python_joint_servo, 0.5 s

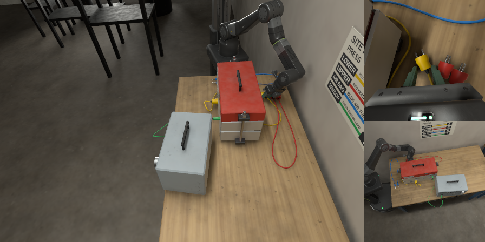R joints -13 63 59 -5 83 -169, 614 45 869, -40 -19 -90, -10 98 -16, 37. Torso joints 482. Base. Camera 1523 -561 1800, -68 5 -73, 19 98 -10
arm.servo_j([-0.235, 1.104, 1.028, -0.093, 1.455, -2.944])
arm.gripper.move(0.037)
torso.move(0.482)
base.move(0.000, 0.000, 0.000)

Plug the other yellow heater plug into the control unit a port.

arm.servo_j([-0.231, 1.094, 1.045, -0.076, 1.453, -2.910])
arm.gripper.move(0.000)
